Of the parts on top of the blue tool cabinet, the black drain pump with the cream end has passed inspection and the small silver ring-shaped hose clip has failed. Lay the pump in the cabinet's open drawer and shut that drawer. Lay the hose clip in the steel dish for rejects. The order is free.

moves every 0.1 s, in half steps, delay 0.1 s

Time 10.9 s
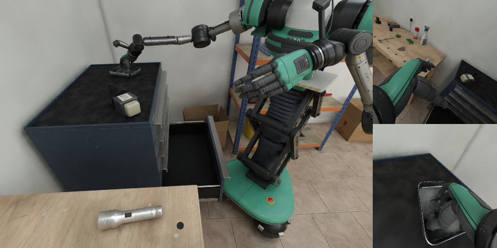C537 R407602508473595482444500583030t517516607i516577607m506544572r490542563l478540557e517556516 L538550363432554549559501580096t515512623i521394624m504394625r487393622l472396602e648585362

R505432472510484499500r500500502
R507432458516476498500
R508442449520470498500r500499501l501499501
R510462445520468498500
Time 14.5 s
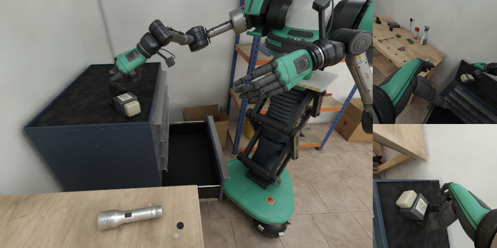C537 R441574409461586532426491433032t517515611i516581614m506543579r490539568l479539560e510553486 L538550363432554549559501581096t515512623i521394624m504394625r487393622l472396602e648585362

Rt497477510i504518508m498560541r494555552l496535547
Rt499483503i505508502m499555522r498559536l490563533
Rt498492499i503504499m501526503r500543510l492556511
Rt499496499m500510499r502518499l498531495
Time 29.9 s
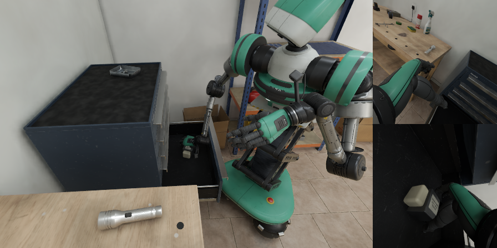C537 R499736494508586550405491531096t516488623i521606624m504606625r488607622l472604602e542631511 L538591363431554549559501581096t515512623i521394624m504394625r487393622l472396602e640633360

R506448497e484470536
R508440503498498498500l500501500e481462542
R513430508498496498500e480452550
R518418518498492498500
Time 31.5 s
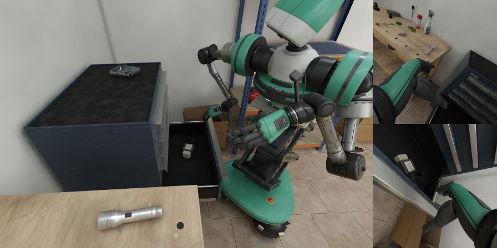C537 R546692516505589544400504504096t515488623i521606624m504606625r488607622l472603603e530587540 L538591363431554549559501581096t515512623i521394624m504394625r487393622l472396602e640633360

R612516523497486494500
R605530519497484494500e559542513
R591548511497484494500e562548507
R561562499495484493500
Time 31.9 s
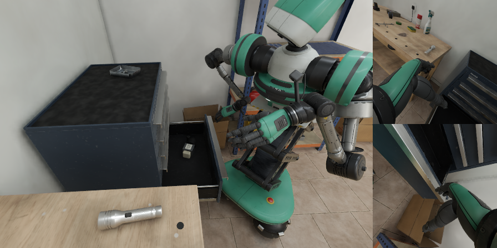C537 R566696520504590543400507495096t515488623i521606624m504606625r488607622l472603603e542595544 L538591363431554549559501581096t515512623i521394624m504394625r487393622l472396602e640633360

R525568495497488494500
R491558493498492496500
R472540495
R464522498
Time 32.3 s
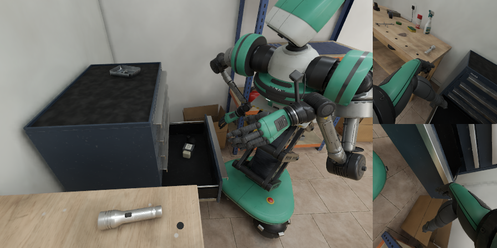C537 R572710519504591541402511485096t515488623i521606624m504606625r488607622l472603603e550603543 L538591363431554549559501581096t515512623i521394624m504394625r487393622l472396602e640633360

R460508499
R454502499500500502500
R448500498500500504500
R434502496501500506500
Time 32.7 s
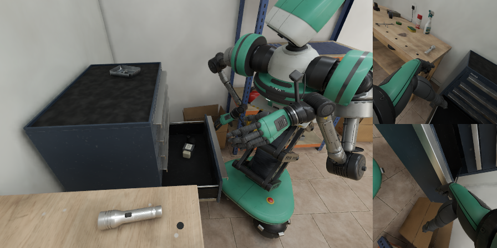C537 R564712518504591541402511485096t515488623i521606624m504604626r488607622l472603603e547602542 L538591363431554549559501581096t515512623i521394624m504394625r487393622l472396602e640633360

R412502496503502508500m499504499
R402502496503502508500m499505499
R400502496503502508500m499505499
R402502494503500508500m499505499
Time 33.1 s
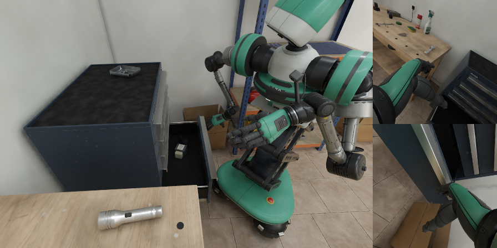C537 R547713518499590543401506486096t515488623i521606624m505604626r488607622l472603603e541600541 L538591363431554549559501581096t515512623i521394624m504394625r487393622l472396602e640633360

R404500495503500508500m499505499
R404500495501502508500m499505499
R404500497501502508500
R404500497503502508500
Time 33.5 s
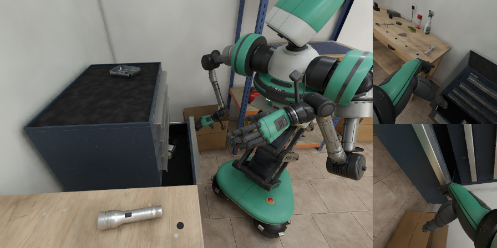C537 R527713517495590544401501487096t515488623i521606624m504606626r488607622l472603603e536597539 L538591363431554549559501581096t515512623i521394624m504394625r487393622l472396602e640633360

R404500495503502508500
R406500495503502508500m499504499
R406500495503500508500
R410500495503500510500e485506488
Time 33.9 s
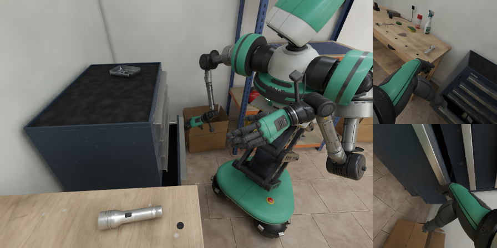C537 R507713516490588547401495488096t515488623i521606624m504607626r488607622l472603603e532597538 L538591363431554549559501581096t515512623i521394624m504394625r487393622l472396602e640633360

R418500496503502510500
R430500498503502508500
R444500497501502506500m500501499
R456500499m501497500
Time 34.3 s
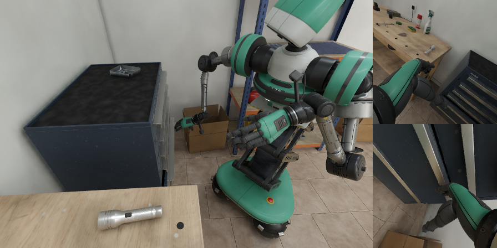C537 R491714515485586548401490489096t515488623i521606624m503610625r488607622l472603603e530599535 L538591363431554549559501581096t515512623i521394624m504394625r487393622l472396602e640633360

R466500498500500502500
R478500499m501497501
R490500499
hold
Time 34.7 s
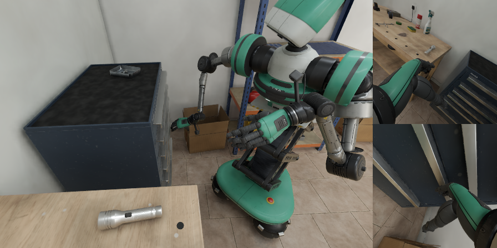C537 R484714515485586548401488489096t515488623i521606624m504606625r488607622l472603603e530600534 L538591363431554549559501581096t515512623i521394624m504394625r487393622l472396602e640633360

Rm500501500
Rm500502500
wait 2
R498502500m500502499
hold
Rm500503499
hold
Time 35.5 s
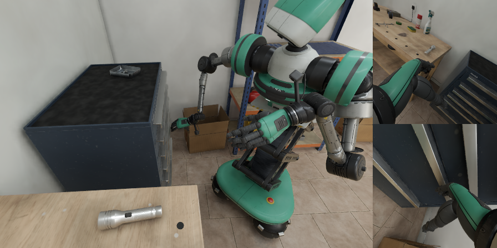C537 R484714515484586548401488489096t515488623i521606624m504605625r488607622l472603603e530601534 L538591363431554549559501581096t515512623i521394624m504394625r487393622l472396602e640633360

Rm500504499
hold
R512498501m500505499
R532498502
R560494503m500502500
R584484504m500498500
R594470505
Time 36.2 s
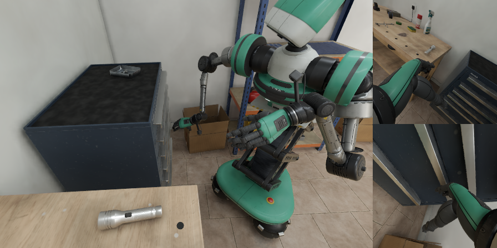C537 R490714515484586548401488489096t515488623i521606624m504609625r488607622l472603603e530600535 L538591363431554549559501581096t515512623i521394624m504394625r487393622l472396602e640633360

R590458505
R574456503
R556462503502500500500m500499501
R536476502
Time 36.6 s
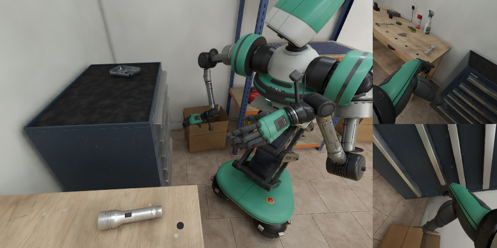C537 R508706516484586548401488489096t515488623i521606624m504607625r488607622l472603603e530594538 L538591363431554549559501581096t515512623i521394624m504394625r487393622l472396602e640633360

R518490502
hold
hold
hold
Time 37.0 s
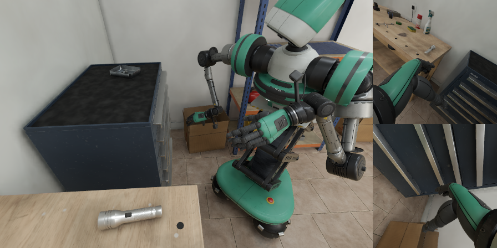C537 R513703516484586549401488489096t515488623i521606624m504606626r488607622l472603603e530592538 L538591363431554549559501581096t515512623i521394624m504394625r487393622l472396602e640633360

hold
hold
hold
hold
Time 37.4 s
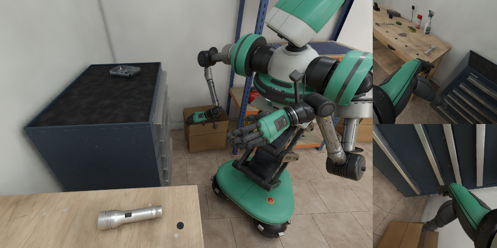C537 R513703516484586549401488489096t515488623i521606624m504606626r488607622l472603603e530592538 L538591363431554549559501581096t515512623i521394624m504394625r487393622l472396602e640633360

hold
R500498500
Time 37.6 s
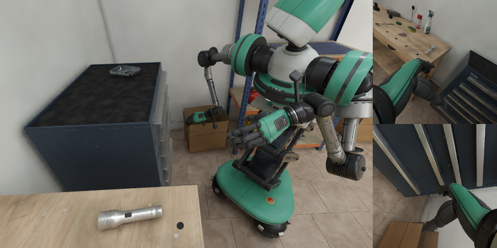C537 R513703516484586549401488489096t515488623i521606624m504606626r488607622l472603603e530592538 L538591363431554549559501581096t515512623i521394624m504394625r487393622l472396602e640633360

hold
hold
hold
hold
R500500500
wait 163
done
